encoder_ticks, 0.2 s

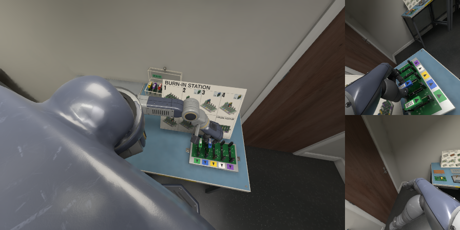R joints 88 87 -27 104 83 -99 79, 406 -412 586, 58 48 -66, 61 -79 -4, 96, tips 15 -12 123, 21 106 124, 4 106 125, -13 107 122, -28 104 102. L joints 69 56 -109 112 57 -49 -5, 385 99 127, -2 -5 -100, -58 81 -3, 2, tips 15 -35 124, 16 -58 126, 6 -45 63, -10 -42 56, -22 -42 51. Torso joints 733. Base. Head 45 56. Camera 83 50 723, 39 40 -83, 71 -70 0
3050,3036,1741,3234,2991,926,2950,96,15,-12,123,21,106,124,4,106,125,-13,107,122,-28,104,102,2831,2683,803,3326,2696,1488,1988,2,15,-35,124,16,-58,126,6,-45,63,-10,-42,56,-22,-42,51,733,0,0,2048,2564,2682

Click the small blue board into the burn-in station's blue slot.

3050,3036,1741,3234,2991,925,2950,96,15,-12,123,21,106,124,4,106,125,-13,107,122,-28,104,102,2834,2677,795,3318,2692,1496,1982,0,17,-49,120,18,-45,121,6,-45,63,-10,-42,57,-21,-41,51,733,0,0,2048,2562,2681
